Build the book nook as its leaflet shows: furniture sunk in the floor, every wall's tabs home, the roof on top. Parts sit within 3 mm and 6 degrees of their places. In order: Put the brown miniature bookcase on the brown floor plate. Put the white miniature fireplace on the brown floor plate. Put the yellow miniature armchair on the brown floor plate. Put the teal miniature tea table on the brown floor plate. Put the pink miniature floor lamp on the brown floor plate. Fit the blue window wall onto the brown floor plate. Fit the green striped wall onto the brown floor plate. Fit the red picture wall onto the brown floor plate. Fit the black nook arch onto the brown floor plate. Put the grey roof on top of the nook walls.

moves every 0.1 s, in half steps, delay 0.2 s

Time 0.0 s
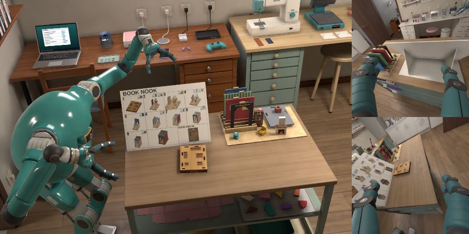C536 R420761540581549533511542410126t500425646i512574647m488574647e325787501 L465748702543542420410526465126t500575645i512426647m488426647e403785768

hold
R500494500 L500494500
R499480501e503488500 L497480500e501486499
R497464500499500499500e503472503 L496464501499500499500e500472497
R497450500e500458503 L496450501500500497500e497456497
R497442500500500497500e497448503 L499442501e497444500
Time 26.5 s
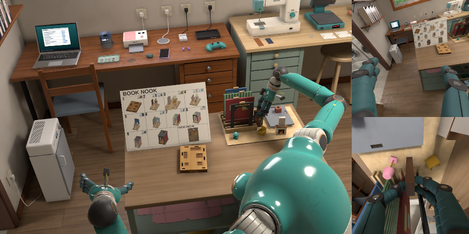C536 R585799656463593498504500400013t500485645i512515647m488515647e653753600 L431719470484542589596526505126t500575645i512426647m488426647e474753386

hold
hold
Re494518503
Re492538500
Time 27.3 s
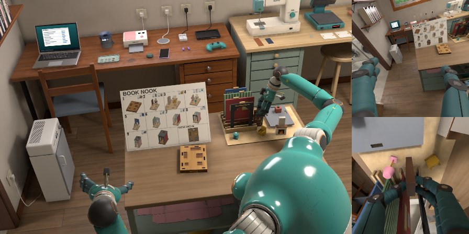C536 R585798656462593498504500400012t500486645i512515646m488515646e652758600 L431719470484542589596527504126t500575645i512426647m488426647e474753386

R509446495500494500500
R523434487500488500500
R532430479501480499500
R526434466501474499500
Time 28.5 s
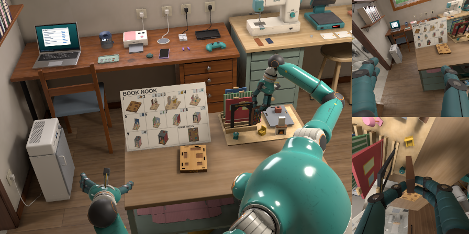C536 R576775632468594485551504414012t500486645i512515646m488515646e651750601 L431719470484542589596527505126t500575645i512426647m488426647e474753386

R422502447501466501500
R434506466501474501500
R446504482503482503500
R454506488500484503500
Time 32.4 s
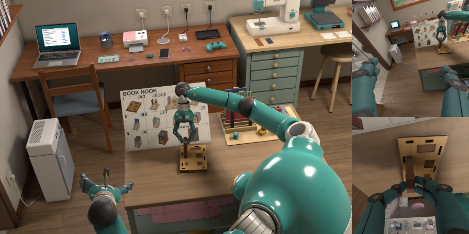C536 R490794604501593464600499500012t500486645i512514646m488514646e562753606 L431720470484542589596526505126t500575645i512426647m488426647e474753386

R499500501
R500502500
hold
hold
hold
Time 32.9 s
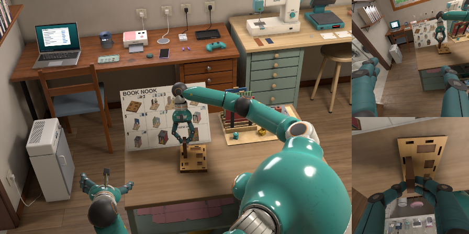C536 R490794604504593463600496500012t500486645i512514646m488514646e558750604 L431719470484542589596526504126t500575645i512426647m488426647e474753386

Rt500507498i500494498m500494498
Rt500499500i500499500m500499500
Rt500499500i500502500m500502500
Rt500498500i500503500m500503500
Rt500497500i500504500m500504500
Rt500494500i500505500m500505500
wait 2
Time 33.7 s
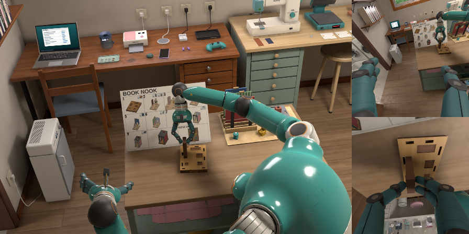C536 R490794604504593463600496500018t500483645i512517646m488517646e558750604 L431720470484542589596526504126t500575645i512426647m488426647e474753386

Rt500498500
Ri500501500m500501500
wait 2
R501500501
hold
R500496503
R500488506
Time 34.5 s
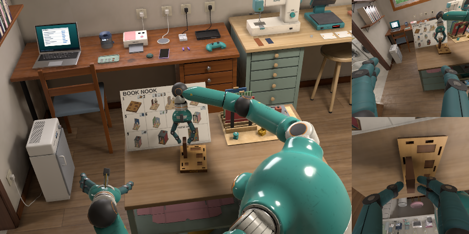C536 R490794605504593463600496500028t500477645i512522646m488522646e558750604 L431719470484542589596526505126t500575645i512426647m488426647e474753386

R500476508
R502462514501498499500e494464500
R511456517503492500500e501454504
R526456520506484500500e516452512
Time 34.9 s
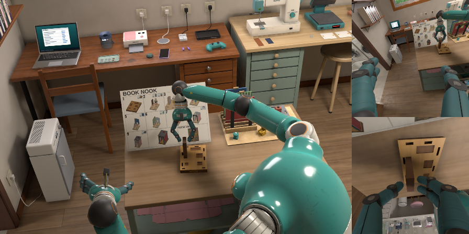C536 R490792606504593463600496500028t500477645i512522646m488522646e558749604 L431719470484542589596526505126t500575645i512426647m488426647e474753386

R549466521510474502500e541458524
R573480523513468502500e568462536
R590490524511464503500e586468538
R598496524511464503500
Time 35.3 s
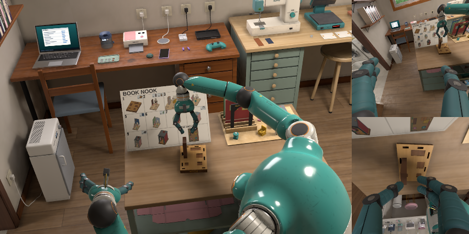C536 R495783610508594468599495511028t500477645i512522646m488522646e562739607 L431720470484542589596526504126t500575645i512426647m488426647e474753386

R601498524511464503500
R602500526511464503500
R599498526511464506500
R599498526510464507500
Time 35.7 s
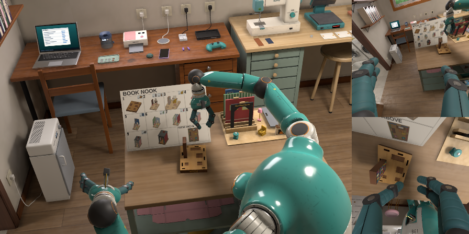C536 R516782616512597479593496537028t500477645i512522646m488522646e582734614 L431719470484542590596526504126t500575645i512426647m488426647e474753386

R602500526510464507500
R602500526510464507500
R602498526510464507500
R602498526508464509500
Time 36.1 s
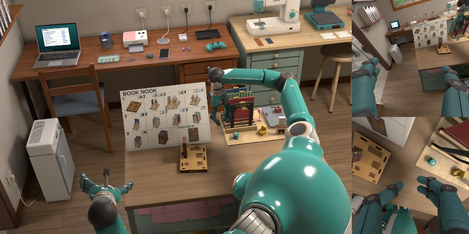C536 R538782621511599490580497560028t500477645i512522646m488522646e605730616 L431719470484542590596526504126t500575645i512426647m488426647e474753386

R604500524507464510500
R605502523507464510500
R605502523505464512500
R607504524505464512500
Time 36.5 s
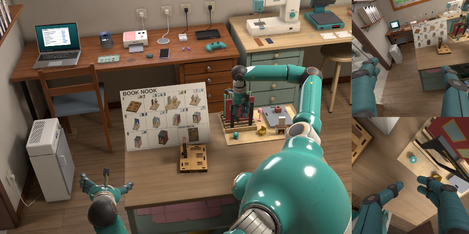C536 R560782627505600499561498579028t500477645i512522646m488522646e630722609 L431719470484542590596526504126t500575645i512426647m488426647e474753386

R607504524505464512500e576452420
R608502523504462513500e566464424
R607502524502462514500e557474429
R608502526502464514500e548484437
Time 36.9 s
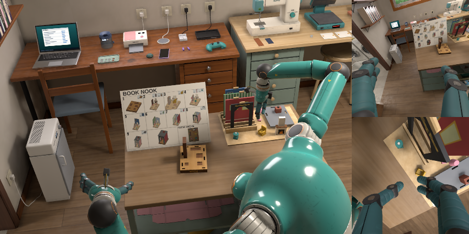C536 R583783632496600503538499593028t500477645i512522646m488522646e648709593 L431719470484542590596526504126t500575645i512426647m488426647e474753386

R597508523502466511500
R579512518502472509500
R553516514501480507500
R525518507500490503500
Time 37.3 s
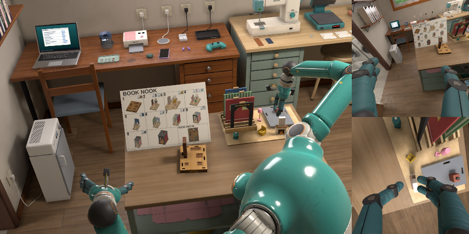C536 R605784637485599501512500599028t500477645i512522646m488522646e659706580 L431720470484542590596526504126t500575645i512426647m488426647e474753386

R507512502500496500500
R500506500
hold
hold
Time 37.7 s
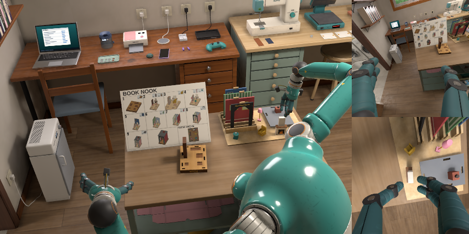C536 R612787639482598500503500600028t500477645i512522646m488522646e661707578 L431719470484542589596526504126t500575645i512426647m488426647e474753386

hold
hold
R499508501
R496518501500498500500
R493530501
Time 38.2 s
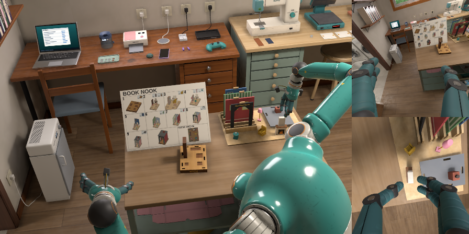C536 R612787639482598500503500600028t500477645i512522646m488522646e661707578 L431719470484542589596526505126t500575645i512426647m488426647e474753386

R493536501
R493534501
R494528500
R496522498
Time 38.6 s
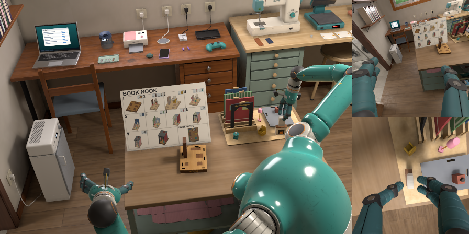C536 R611794639482598500502500600028t500477645i512522646m488522646e659707580 L431719470484542589596526505126t500575645i512426647m488426647e474753386

R497516500
hold
R500502500
Rt500504500i500496500m500496500
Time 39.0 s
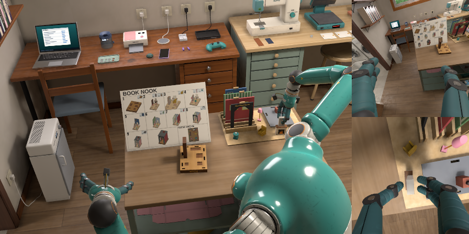C536 R610798639482598500502500600028t500477645i512522646m488522646e658708582 L431719470484542589596526505126t500575645i512426647m488426647e474753386

Rt500505500
R500500500t500505500i500496500m500496500
Rt500505500i500495500m500495500
Rt500505500
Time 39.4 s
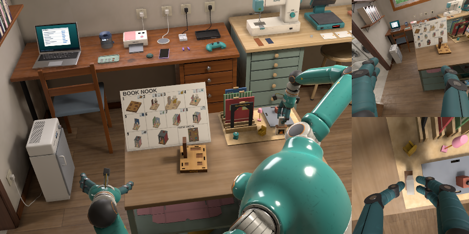C536 R610798639482598500502500600021t500481645i512519646m488519646e658708582 L431719470484542589596526505126t500575645i512426647m488426647e474753386

Rt500505500i500495500m500495500
Rt500505500i500495500m500495500
Rt500499500i500495500m500495500
Rt500506497i500497498m500497498
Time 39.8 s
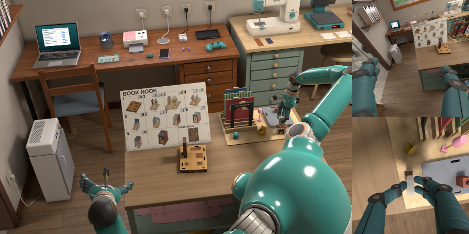C536 R610798639482598500502500600012t500486646i512515647m488515647e658708582 L431719470484542589596526505126t500575645i512426647m488426647e474753386

Rt500512494i500493496m500493496
Rt500518492i500490495m500490495
Rt500516493
hold
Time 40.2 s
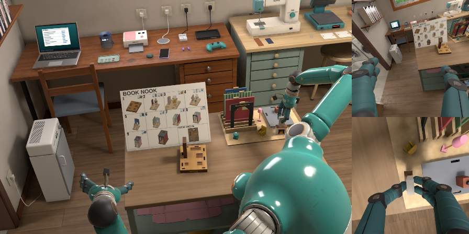C536 R610798639482598500502500600009t500487645i512513646m488513646e658708582 L431719470484542589596526504126t500575645i512426647m488426647e474753386

Rt500514494i500489496m500489496
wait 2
R500494500
R500484500
R497468497
R490454493
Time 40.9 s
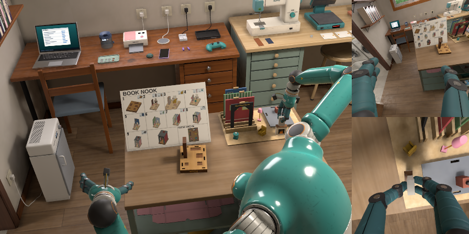C536 R610797639482598500502500600009t500487645i512513646m488513646e658708582 L431719470484542589596526504126t500575645i512426647m488426647e474753386

R477450481
R459454470503498500500e508496485
R434468466504498502500
R415480467504500502500
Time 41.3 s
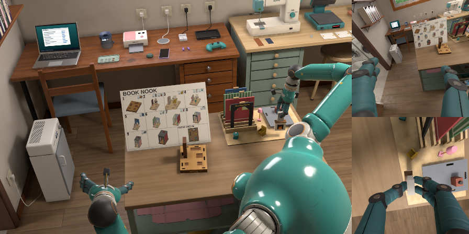C536 R607788636482598501502500600009t500487645i512513646m488513646e659706579 L431719470484542589596526505126t500575645i512426647m488426647e474753386

R404492469
R398498474504500502500
R396502476
R396500473503500503500
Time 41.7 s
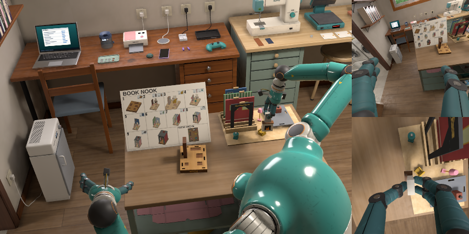C536 R588784629482598504501497600009t500488645i512513646m488513646e657706582 L431719470484542589596526505126t500575645i512426647m488426647e474753386

R396500473504500502500
R396500473504500502500
R398502474506500503500
R398502477
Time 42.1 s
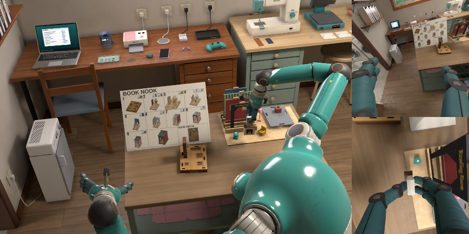C536 R565784624481598507501493600009t500488645i512513646m488513646e648710594 L431719470484542589596527505126t500575645i512426647m488426647e474753386

R396500478504500502500
R396502478506500503500
R398502480506500503500e406540543
R399502479506500503500e402530533
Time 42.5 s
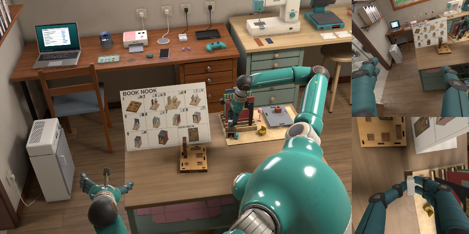C536 R543784619479597510501490599009t500488645i512513646m488513646e632720608 L431719470484542589596526505126t500575645i512426647m488426647e474753386

R398502480507500502500
R399504481507500502500
R405508482506500503500
R414508484506500503500
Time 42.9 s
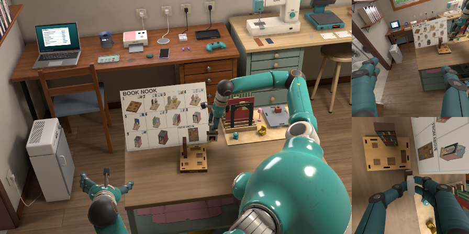C536 R521785615478596515502485599009t500488645i512513646m488513646e611728615 L431719470484542589596527505126t500575645i512426647m488426647e474753386

R440518487
R464526493
R485526498
R497520500501500501500
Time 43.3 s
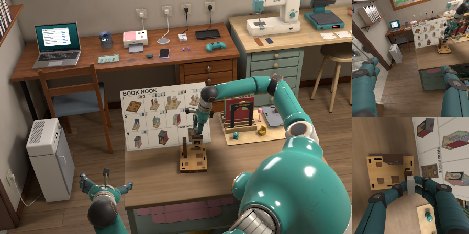C536 R505788612477596518502482598009t500488645i512513646m488513646e593733616 L431720470484542589596526505126t500575645i512426647m488426647e474753386

hold
hold
hold
R500500500
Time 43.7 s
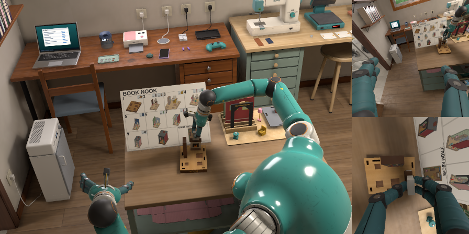C536 R504792612477596518502482598009t500488645i512513646m488513646e591736616 L431719470484542589596527505126t500575645i512426647m488426647e474753386

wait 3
R499508501
R499516501500502500500
R499516501
R500510500
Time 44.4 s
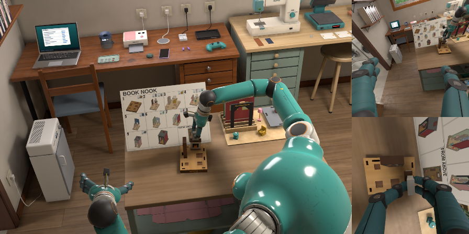C536 R504793612477596518502482598009t500488645i512513646m488513646e591736616 L431719470484542589596526505126t500575645i512426647m488426647e474753386

R501504499499500499500
R503502500496500498500
R498502507489500497500
R497502514483500494500
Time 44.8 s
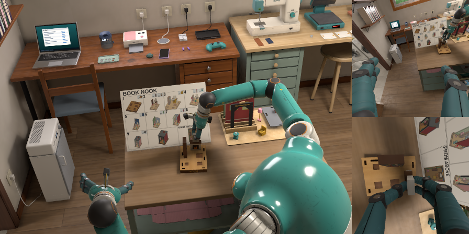C536 R504795612477596517502483598009t500488645i512513646m488513646e591737616 L431719470484542589596526505126t500575645i512426647m488426647e474753386

R495502515483500494500
R494502514486500494500
R495504507492500497500
R497504503
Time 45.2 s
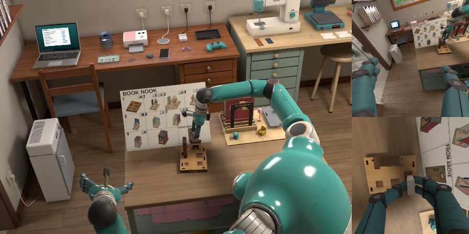C536 R503795614481598507502493600009t500488645i512513646m488513646e589738616 L431719470484542589596526505126t500575645i512426647m488426647e474753386

hold
hold
hold
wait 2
Rt500507497i500494498m500494498
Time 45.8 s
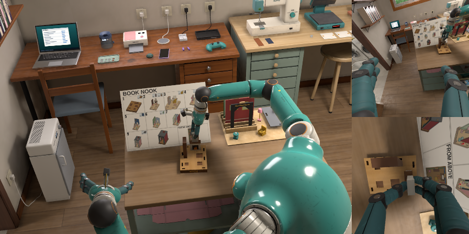C536 R502796615482598505502496600009t500487645i512514646m488514646e588739616 L431719470484542589596526505126t500575645i512426647m488426647e474753386

Rt500499500i500499500m500499500
Rt500498500i500502500m500502500
Rt500498500i500503500m500503500
Rt500497500i500504500m500504500
Rt500494500i500505500m500505500
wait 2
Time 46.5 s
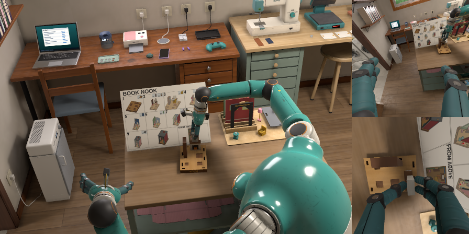C536 R502796615482598505502496600016t500484645i512517646m488517646e588739616 L431720470484542589596526504126t500575645i512426647m488426647e474753386

hold
hold
Rt500499500
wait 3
R500496500
R500490500
R504480499
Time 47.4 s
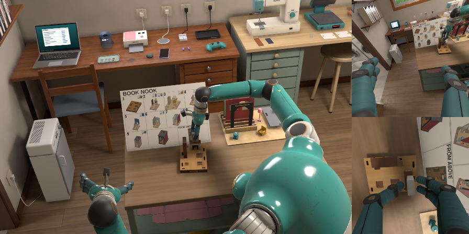C536 R502796615482598505502496600025t500478645i512520646m488520646e588739616 L431719470484542589596526505126t500575645i512426647m488426647e474753386

R510468499
R521460500500502500500
R538460497t500506499i500496499m500496499
R561472501499508501500t500501500i500499500m500499500
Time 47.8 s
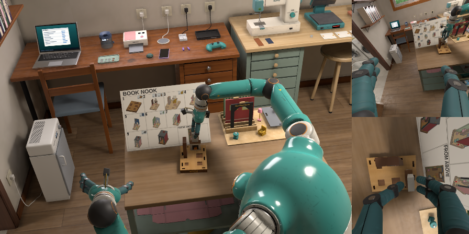C536 R503792615482598505502496600025t500478645i512520646m488520646e589737616 L431719470484542589596526504126t500575645i512426647m488426647e474753386

R583488511500516503500t500506498i500495499m500495499
R595502518500522506500t500500501i500500501m500500501
R599512526500526506500t500504499i500497499m500497499
R601518530500530506500t500497502i500501501m500501501
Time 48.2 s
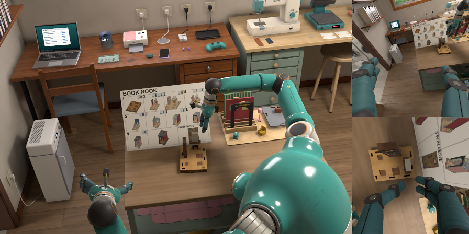C536 R516786615481598506509496600019t500482644i512518646m488518646e602732616 L431719470484542590596526504126t500575645i512426647m488426647e474753386

R601520530500532506500t500498501
R601518530500532506500
R601518530501530507500
R601520530501530507500
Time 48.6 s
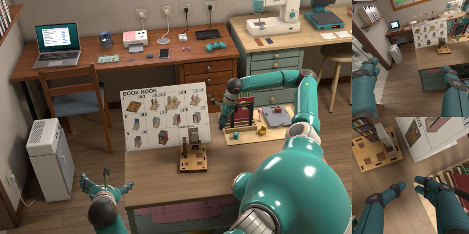C536 R537789621478597511530496595019t500482645i512517646m488518646e625725612 L431719470484542590596526504126t500575645i512426647m488426647e474753386

R602520529501530507500
R599518528503530506500e559454440
R601516527503530506500e552462441
R601516527503530506500
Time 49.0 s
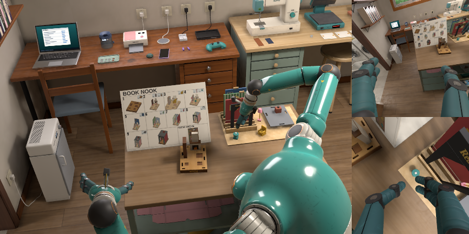C536 R559793628476596517551498586020t500481646i512518647m488518647e642714600 L431719470484542590596526504126t500575645i512426647m488426647e474753386

R602516529503530506500
R589518527503528503500
R571520524503522503500
R546522518501514501500
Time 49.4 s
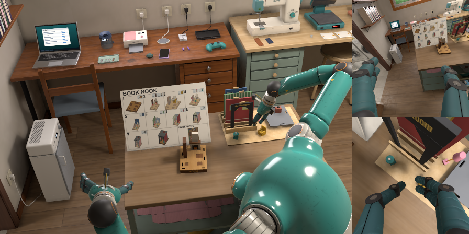C536 R581797634476594524569499572020t500481646i512518647m488518647e652705587 L431719470484542590596526504126t500575645i512426647m488426647e474753386

R522518512501508501500
R504512504
R499506501
hold
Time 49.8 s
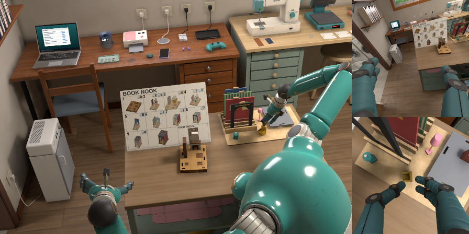C536 R592801638477593528578500563020t500481646i512518647m488518647e654703584 L431719470484542589596526504126t500575645i512426647m488426647e474753386

hold
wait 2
R499508501
R497518506
R495526510
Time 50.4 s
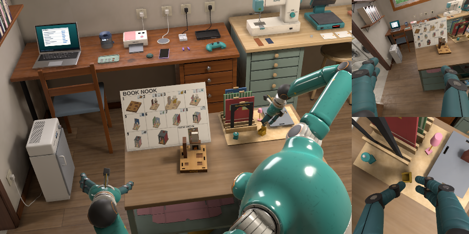C536 R592802638478593528578500563020t500481646i512518647m488518647e653703584 L431719470484542589596526504126t500575645i512426647m488426647e474753386

R492530512
R493530510
R493526507
R495520507
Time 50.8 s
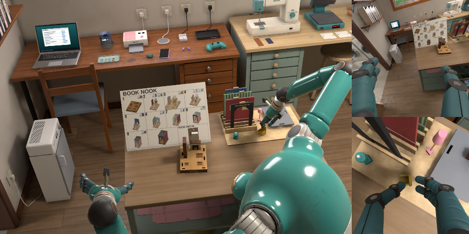C536 R591807640478593528578500563020t500481646i512518647m488518647e651705588 L431719470484542589596526505126t500575645i512426647m488426647e474753386

R497514506
hold
R500502500
hold
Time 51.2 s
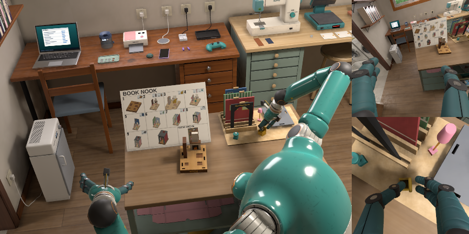C536 R590811641478593528578500563020t500481646i512518647m488518647e649708591 L431719470484542589596526505126t500575645i512426647m488426647e474753386

Rt500505500i500495500m500494500
hold
Rt500505500i500494500m500494500
Rt500505500i500494500m500494500
Rt500505500i500494500m500494500
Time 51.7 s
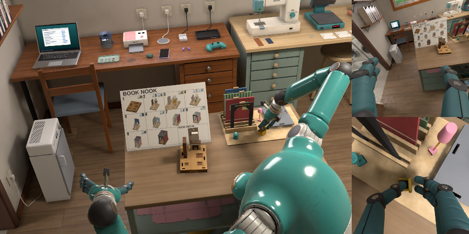C536 R590812641478593528578500563013t500484646i512515647m488514647e649708592 L431719470484542589596526505126t500575645i512426647m488426647e474753386

Rt500505500i500494500m500494500
Rt500501499i500499499m500498499
Rt500506497i500496497m500495497
Rt500511495i500492496m500492496
